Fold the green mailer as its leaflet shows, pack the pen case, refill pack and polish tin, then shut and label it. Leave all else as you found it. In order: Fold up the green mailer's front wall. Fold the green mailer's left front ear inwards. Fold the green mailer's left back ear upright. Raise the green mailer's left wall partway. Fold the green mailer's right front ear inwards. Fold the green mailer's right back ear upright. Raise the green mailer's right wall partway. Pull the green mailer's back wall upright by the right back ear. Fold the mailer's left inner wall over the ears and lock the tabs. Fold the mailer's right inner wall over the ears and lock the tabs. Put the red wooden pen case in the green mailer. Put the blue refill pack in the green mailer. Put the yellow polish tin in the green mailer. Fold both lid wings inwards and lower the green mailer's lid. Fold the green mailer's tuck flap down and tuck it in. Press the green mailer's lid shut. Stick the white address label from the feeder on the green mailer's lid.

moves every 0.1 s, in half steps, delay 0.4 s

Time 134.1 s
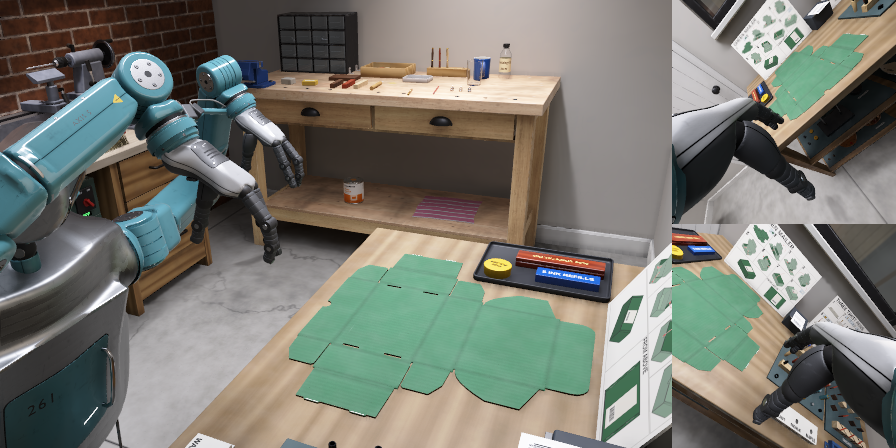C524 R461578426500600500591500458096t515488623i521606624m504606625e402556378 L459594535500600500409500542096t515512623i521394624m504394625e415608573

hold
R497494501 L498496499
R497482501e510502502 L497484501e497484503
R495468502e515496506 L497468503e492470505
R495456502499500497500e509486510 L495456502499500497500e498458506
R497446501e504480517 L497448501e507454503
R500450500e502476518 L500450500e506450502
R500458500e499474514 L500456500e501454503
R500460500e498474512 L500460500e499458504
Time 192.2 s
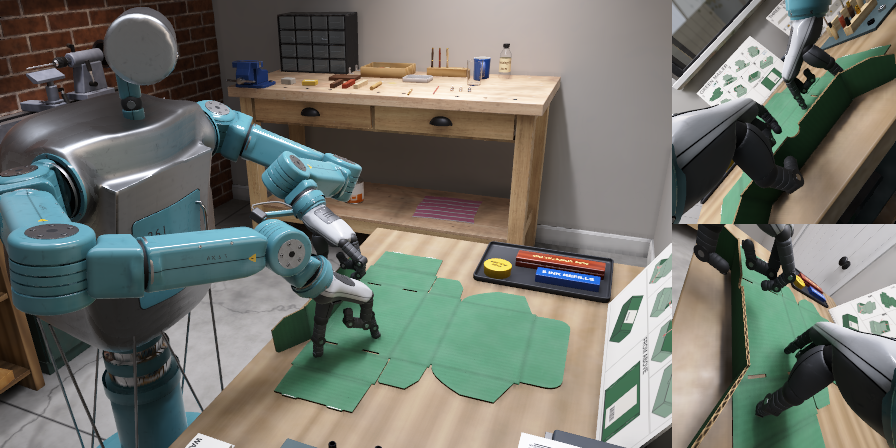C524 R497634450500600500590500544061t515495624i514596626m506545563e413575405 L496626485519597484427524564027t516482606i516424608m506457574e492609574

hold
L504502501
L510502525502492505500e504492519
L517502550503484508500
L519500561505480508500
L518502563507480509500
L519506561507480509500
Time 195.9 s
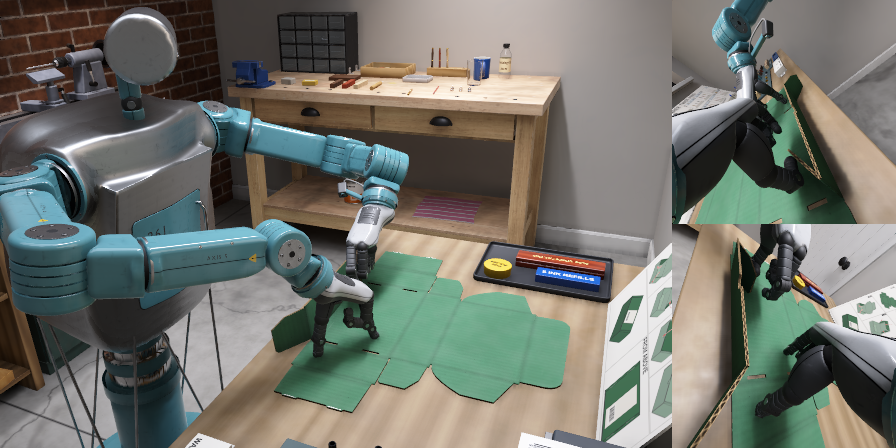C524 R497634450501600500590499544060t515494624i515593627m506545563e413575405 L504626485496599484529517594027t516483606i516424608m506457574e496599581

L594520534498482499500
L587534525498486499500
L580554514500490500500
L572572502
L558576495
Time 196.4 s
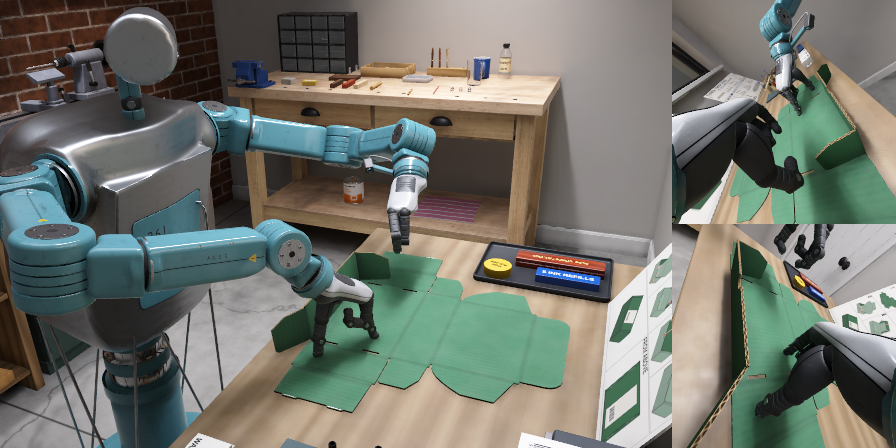C524 R497634450501600500590499544060t515494624i515593627m506545563e413575405 L523618495497598478513522597027t516483606i516424608m506457574e497595587

L533552493
hold
hold
L503502499
hold
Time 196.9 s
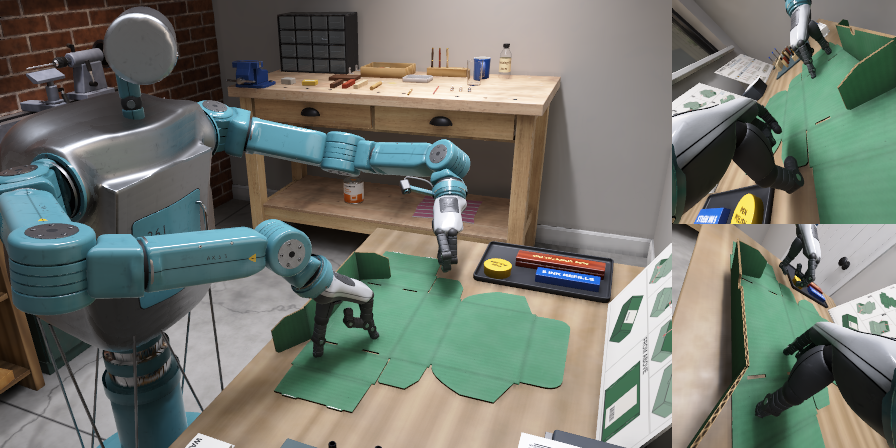C524 R497634450501600500590499544060t515494624i515593627m506545563e413575405 L543632498498597477506523597027t516483606i516424608m506457574e496598579

L503504497
L503516497
L503526497
L500522494
L497510486
L493508480
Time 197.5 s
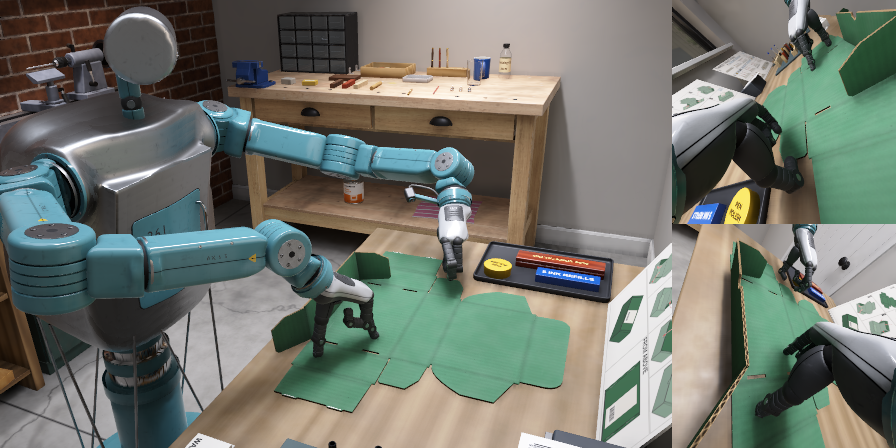C524 R497634450501600500590499544060t515494624i515593627m506545563e413575405 L544634498499597477506523597027t516483606i516424608m506457574e496598578

L493506480
L493502484
L492496488498500499500t502499500
L494486489501500496500t503498499
L492480486504500495500t504497499
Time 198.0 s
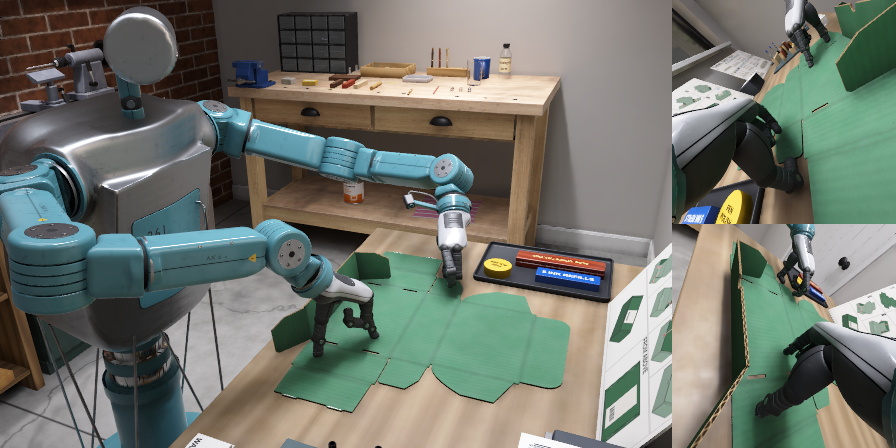C524 R497634450501600500590499544060t515494624i515593627m506545563e413575405 L544637497499597478505522597028t515483607i516424608m506457574e496600576

L492476482513500494500
L490476477520500493500t505497498e508462484
L492478477527498491500t502498499
L496482481529496492500t499500500
L496486481524498492500
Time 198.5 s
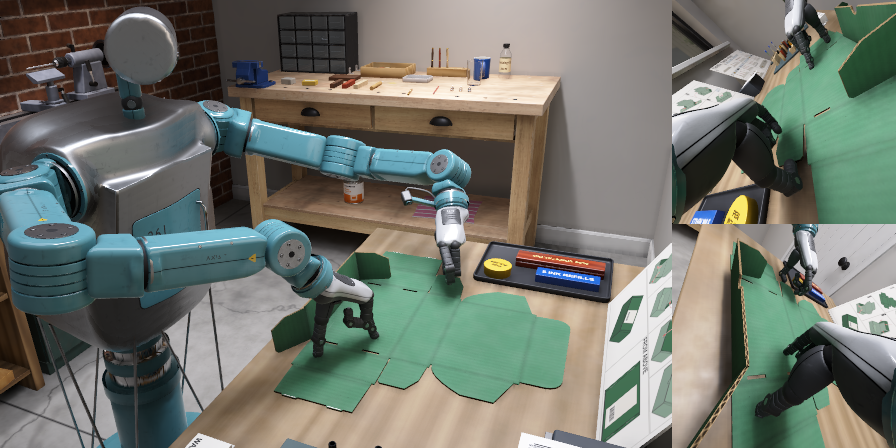C524 R497634450501600500590499544060t515494624i515593627m506545563e413575404 L543634496502598479506520598030t514485607i516424608m506457574e496599578

L499492487517498496500
L513506516503500510500
L526522542488500521500t500501500
L523536541469502518500
L514540525460502508500
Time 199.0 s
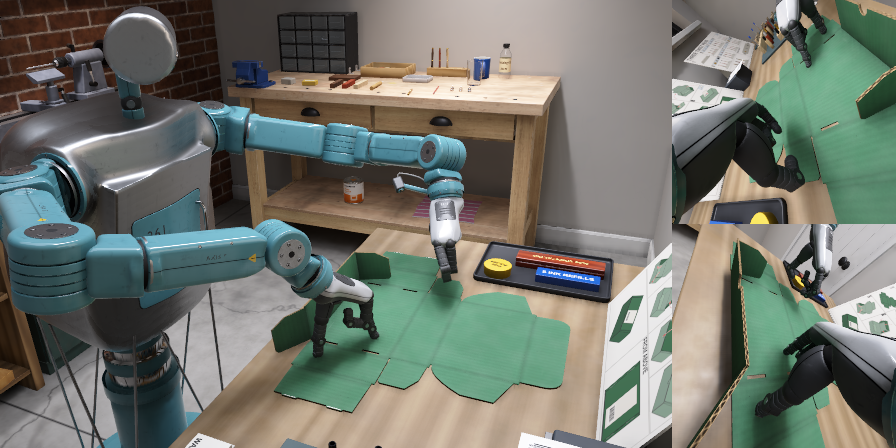C524 R497634450501600500590499544060t515494624i515593627m506545563e413575405 L541628492510600502505498600027t517482606i516424608m506457574e498589570

L509526510471500502500
hold
hold
hold
hold
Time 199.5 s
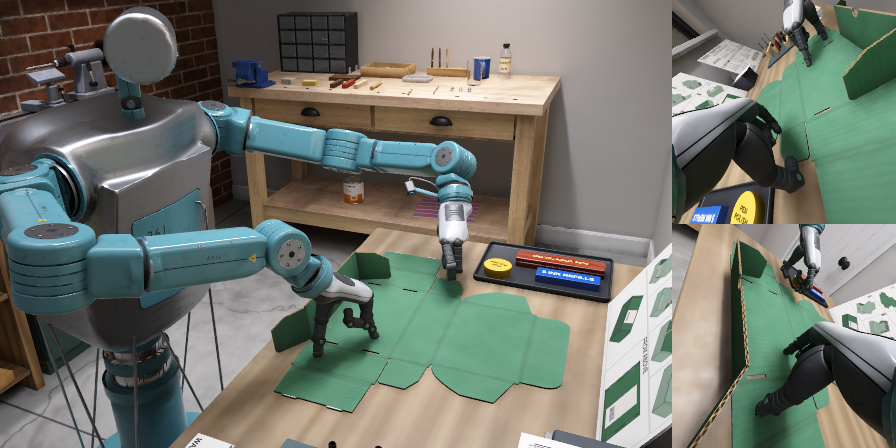C524 R497634450501600500590499544060t515494624i515593627m506545563e413575405 L544634498499599485506515599028t517483606i516424608m506457574e497595575

hold
L498504499495514490500
L494504500492530482500
L494506500489536479500
L494506498490536477500
L494512498493530480500
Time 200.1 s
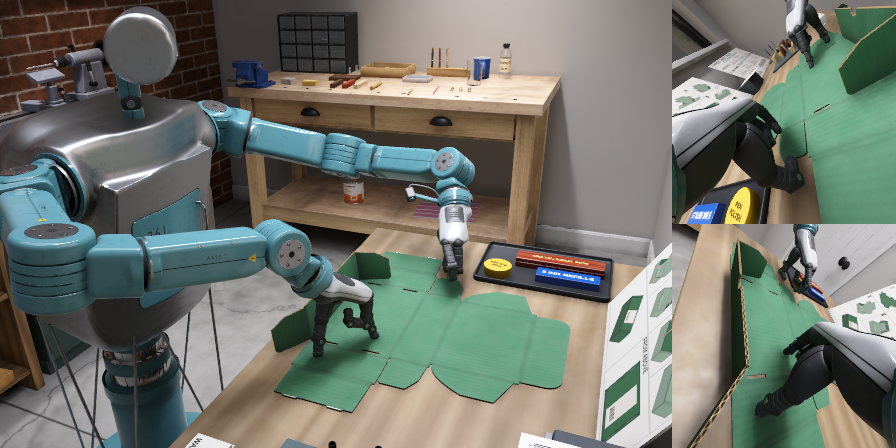C524 R497634450501600500590499544060t515494624i515593627m506545563e413575405 L544634498500598480507520598028t517483606i516424608m506457574e496597577

L496518499494524487500
L497516492497512492500
L495508485499504497500
L496508483
L496508483
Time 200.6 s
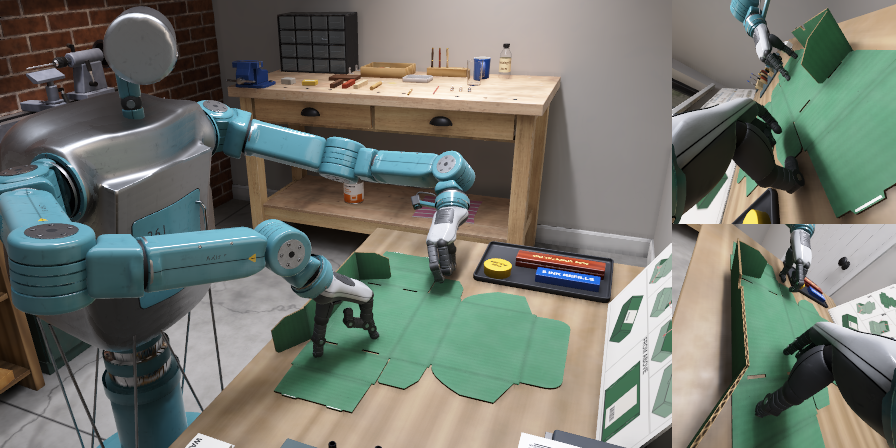C524 R497634450501600500590499544060t515494624i515593627m506545563e413575405 L543636498511595470540523589028t517483606i516424608m506457574e496600576

L496508483
Lt500498500
L496506488
L497502492t500497499
L497500492t500496499
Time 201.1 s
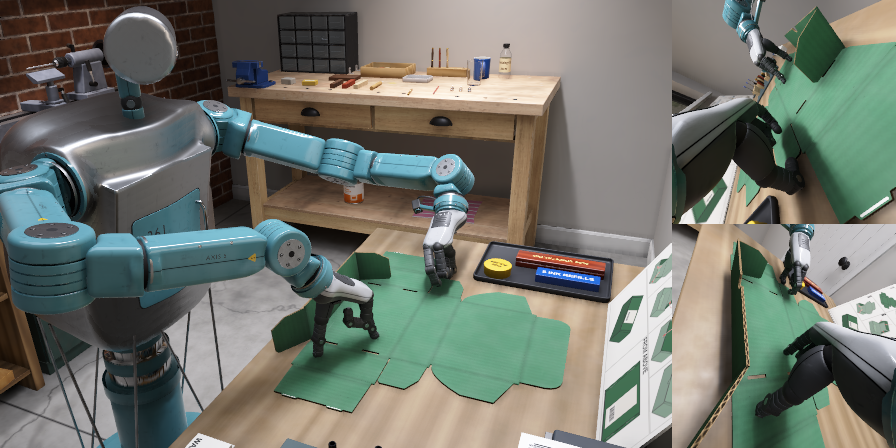C524 R497634450501600500590499544060t515494624i515593627m506545563e413575405 L542636496513594469544523587029t516484607i516424608m506457574e495600575

L497494490t500496498
L496488488500500500500
L494484487502500501500t500495498
L494490487502500501500
hold
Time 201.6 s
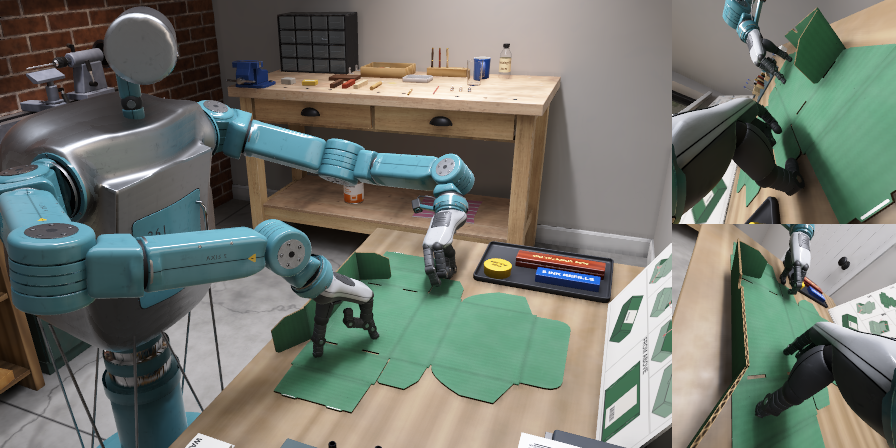C524 R497634450501600500590499544060t515494624i515593627m506545563e413575404 L541636496513594469544523587030t516485608i516424608m506457574e495601575

Lt501496498
hold
L496500488t501496497e502494501
L494492483507498498500
L492484477515496495500
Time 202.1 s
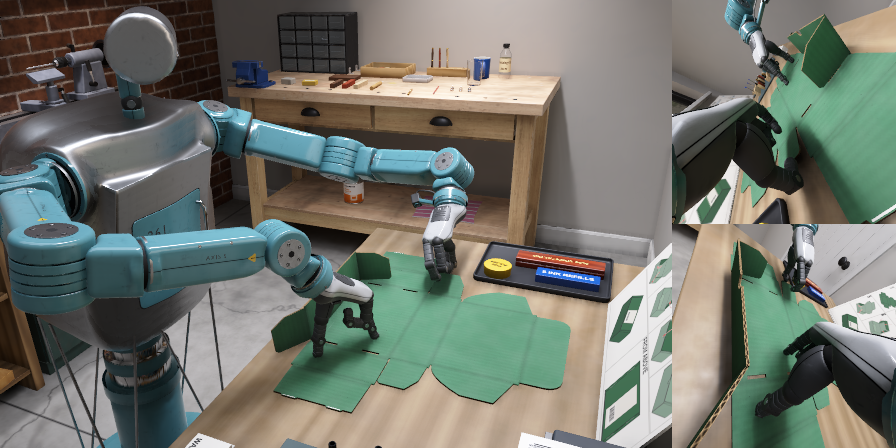C524 R497634450501600500590499544060t515494624i515593627m506545563e413575404 L541633496514594470544521587028t515483607i516424608m506457574e496599575

L489480472519496495500t501497498
L488484470522494493500
L488490470523494492500t502498499
L492496476519492495500
L510510502506480513500t502499499
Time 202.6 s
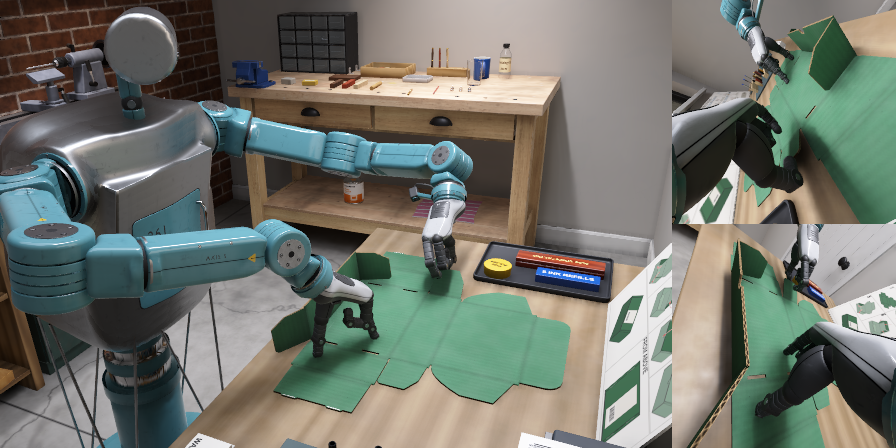C524 R497634450501600500590499544060t515494624i515593627m506545563e413575404 L541630495517596477543514589026t515481606i516424608m506457574e497596575

L527526530490466532500t503500500
L532540534480456540500t502501500
L524540522477458536500t500502501
L512528509485474522500t499502501
L506512502
